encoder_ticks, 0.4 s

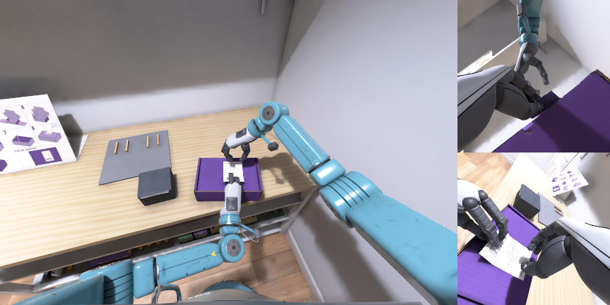R joints 54 7 -37 65 62 -81 -52, 536 -31 940, 0 0 -100, 11 99 0, 25, tips 16 27 124, 21 66 125, 4 68 125. L joints 23 6 -77 79 -83 -74 105, 465 -21 900, 88 0 -47, -47 0 -88, 0, tips 15 -40 123, 21 -51 125, 5 -52 125. Torso joints 371. Base. Head 0 48. Camera 127 0 1426, 67 0 -74, -1 -100 0
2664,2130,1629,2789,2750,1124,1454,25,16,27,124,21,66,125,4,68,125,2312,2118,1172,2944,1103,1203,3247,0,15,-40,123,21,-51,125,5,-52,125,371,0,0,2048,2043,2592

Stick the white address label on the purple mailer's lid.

2621,2116,1612,2761,2737,1175,1410,29,15,25,125,21,68,125,4,69,125,2312,2117,1172,2939,1103,1203,3250,0,16,-48,121,21,-45,123,5,-49,124,371,0,0,2048,2044,2592
